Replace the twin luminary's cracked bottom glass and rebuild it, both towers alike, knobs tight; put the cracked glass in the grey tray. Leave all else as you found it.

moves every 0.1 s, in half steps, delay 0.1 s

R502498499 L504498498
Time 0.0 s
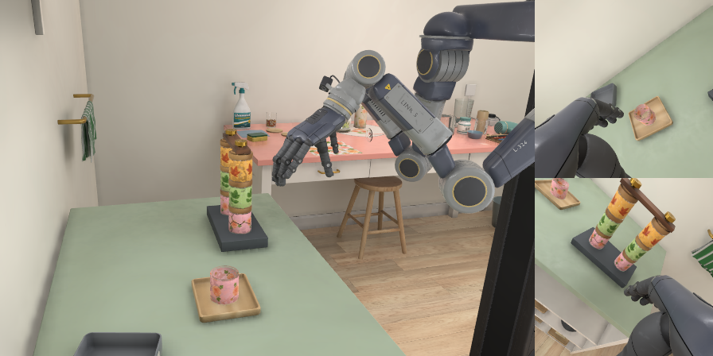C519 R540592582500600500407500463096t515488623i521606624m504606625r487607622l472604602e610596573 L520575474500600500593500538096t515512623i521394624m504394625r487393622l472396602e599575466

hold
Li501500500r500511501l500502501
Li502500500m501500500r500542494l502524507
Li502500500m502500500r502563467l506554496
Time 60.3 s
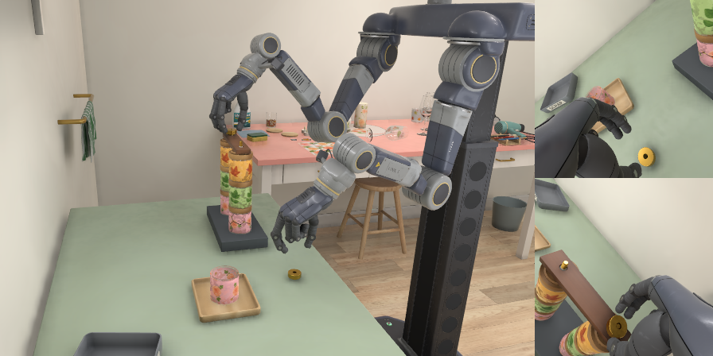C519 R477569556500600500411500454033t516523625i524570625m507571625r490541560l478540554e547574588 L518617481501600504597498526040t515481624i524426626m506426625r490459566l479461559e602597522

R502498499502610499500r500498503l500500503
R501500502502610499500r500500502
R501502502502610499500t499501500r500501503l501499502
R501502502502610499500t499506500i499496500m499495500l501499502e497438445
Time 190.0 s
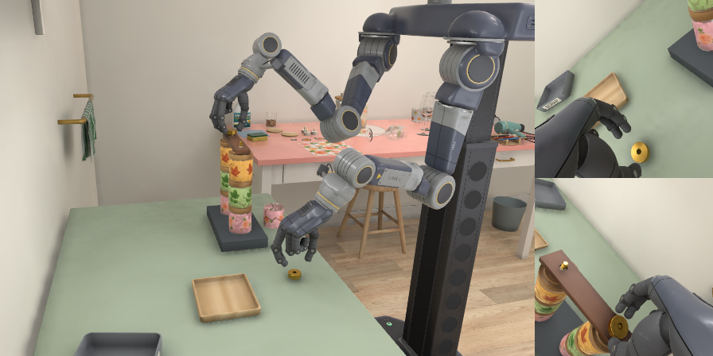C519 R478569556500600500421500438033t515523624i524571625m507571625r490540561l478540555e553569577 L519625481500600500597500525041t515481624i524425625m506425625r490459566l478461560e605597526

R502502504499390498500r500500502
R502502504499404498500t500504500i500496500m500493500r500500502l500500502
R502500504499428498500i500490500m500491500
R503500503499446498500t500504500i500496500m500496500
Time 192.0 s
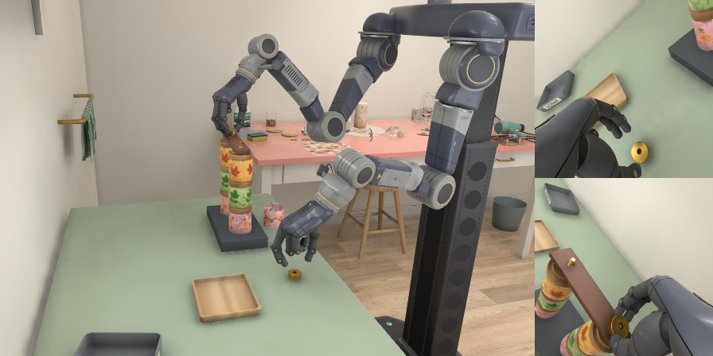C519 R478570556500600499416500446022t514528624i524564625m507565625r490541557l478541552e547575588 L519625480500600500597500525041t515481624i524425625m506425625r490459566l478461560e605597526

R503500501502608499500t503510498r500502499
R503500501502608499500
R503500501502608499500
R503500501502608499500e492440449
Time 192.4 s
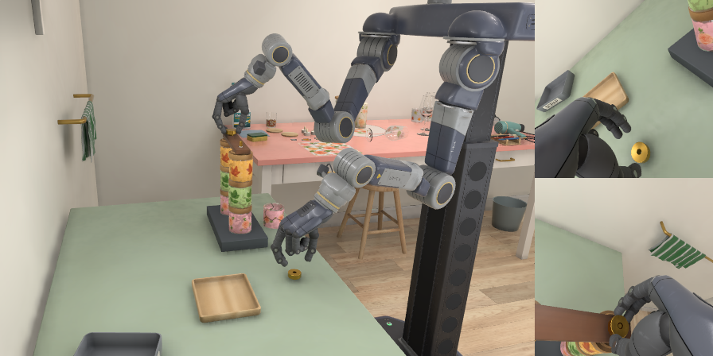C519 R477570556500600499403500525022t515528624i524565625m507564625r490543556l478542551e551572581 L518625481500600500597500525041t515481624i524425625m506425625r490459566l478461560e605597526

R503498503500606500500t502509498i499494498e499422435
R503498501500576500500t501504499i499498499m500498499e504430446
R504498500501534502500t500500499i500501500m500501500
R504498500500474500500t500498500i500502500m500502500e531504485
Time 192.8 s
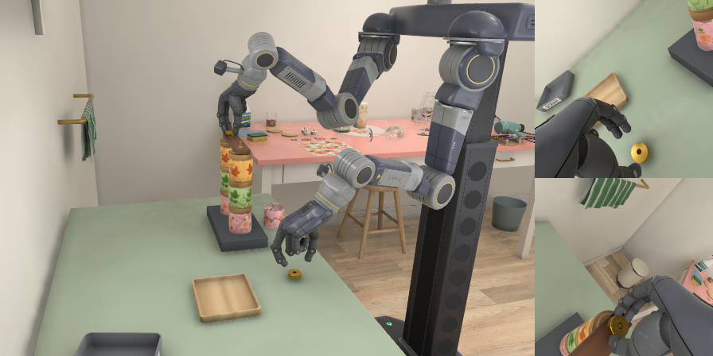C519 R477570556500600500444500583023t515527624i524565625m507564625r490543556l478542551e551558569 L518625481500600500597500525041t515481624i524425625m506425625r490459566l478461560e605597526

R503498501500422500500t500497500i500503500m500503500e550540496
R502494504500396500500t500496500i500503500m500504500
R501494502500388500500i500502500
R499496503501390502500i500502500m500503500r500499501l500499501
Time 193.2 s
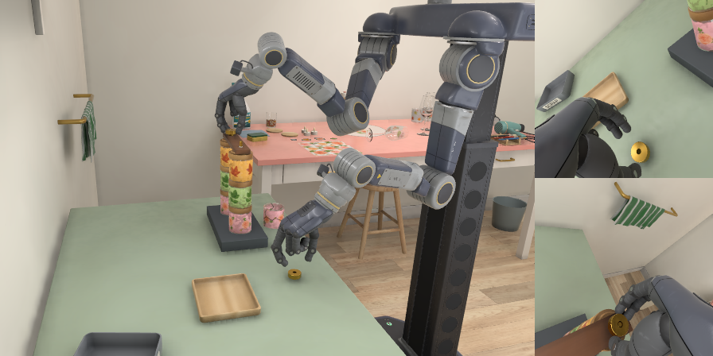C519 R478570556501600500414501550030t515524624i524569625m507569625r490543556l478542551e558564569 L519625481500600500597500525041t515481624i524425625m506425625r490459566l478461560e605597526

R500498504499390503500i500502500r500499502l500499504
R502498506498390501500t500500501m500501500r500498506l500499503e479510522
R502498504500390500500r500499504l501498503
R501500502500390500500l501498503
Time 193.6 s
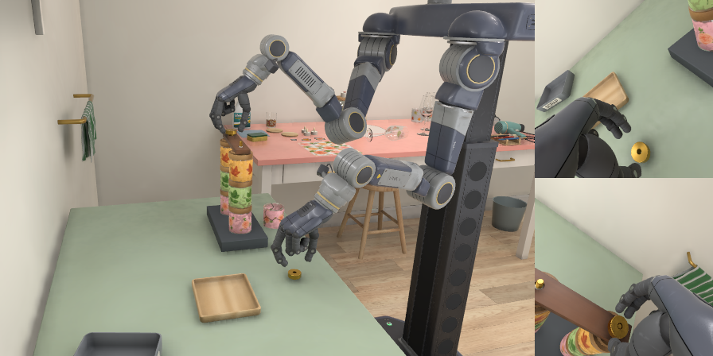C519 R478569556500600500405500469034t515522624i524571625m507571625r490542559l478540554e557570575 L518625481500600500597500525041t515481624i524425625m506425625r490459566l478461560e605597526

R502502504498390501500t501503500i499498500m500497500r500499505l501499505
R502502504497390499500t501506500i499495500m500495500r500499505e433464521
R502502504499392498500t500506500m500495500
R502500504500426500500t500502500i500495500m500495500
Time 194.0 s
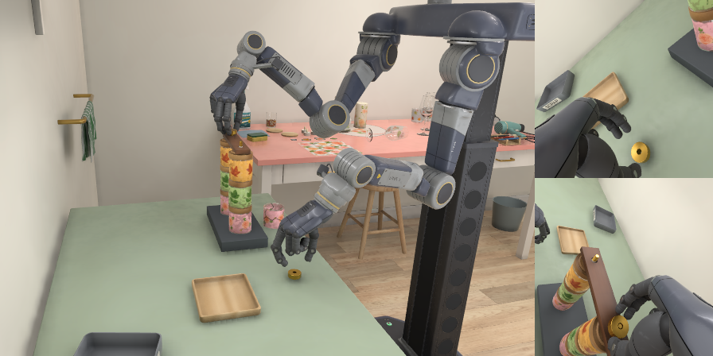C519 R478570556500600500459500409029t515525625i524569625m507569625r490540565l479539559e545566580 L518625481500600500597500525041t515481624i524425625m506425625r490459566l478461560e605597526

R501500502498472501500t500499500i500495500m500495500
R504500500t500503499i500499499m500499499
Rt500510498i500498499m499498499r500500499l500500499
R503500503502504499500t501515496i499496499m499497498r500500497l501500497
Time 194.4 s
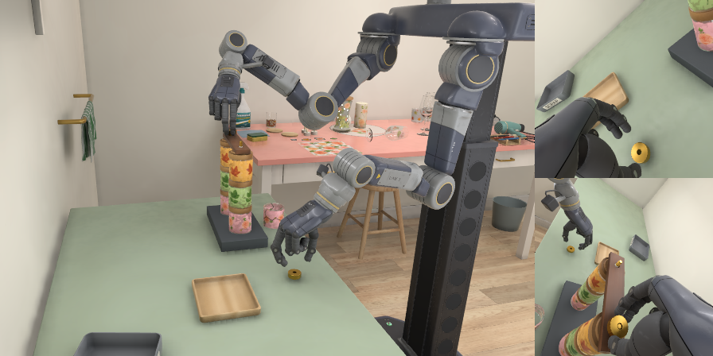C519 R477570555500600499490499400025t515526625i524565626m507565626r490540566l479539560e539562582 L518625481500600500597500525041t515481624i524425625m506425625r490459566l478461560e605597526

R503498503502534499500i499495499m500495498
R503500501500572500500i499494499m500494498r500500497l501501497
R502500499500594500500i499493498r500500497l501500497e562534476
R504498500500600500500t503511497l500500498
